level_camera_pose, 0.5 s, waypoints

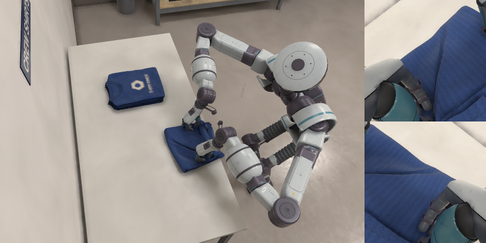R 155 1477 996, 20 98 6, -90 21 -37, 11, tips 22 42 154, 30 74 154, 6 74 154. L 222 1477 799, 20 98 6, 95 -20 22, 11, tips 21 -42 153, 30 -74 155, 6 -74 155. Base. Camera 1509, 5 82 57, 100 -6 0
R539869499520598506410521463011t500500500i500500500m500500500 L555869450520598506595480522011t500500500i500500500m500500500 B500500500

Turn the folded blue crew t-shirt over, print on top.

R539870499521598506410521463014i500503501m500502501 L555870450520598506595479522014i500499500m501499500 B501500500
